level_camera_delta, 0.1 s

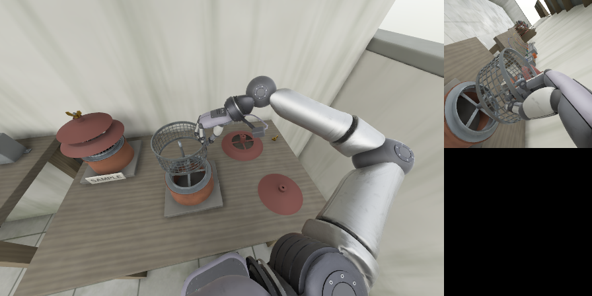R -50 314 303, -28 96 -3, -95 -29 -10, 0, tips 14 32 105, 22 42 105, 3 42 103, -11 45 103. Base. Camera 584, 0 75 66, 100 0 0

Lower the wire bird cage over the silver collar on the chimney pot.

R502551493500500500500t501521492i494488494m500499499r501495498 B500500500
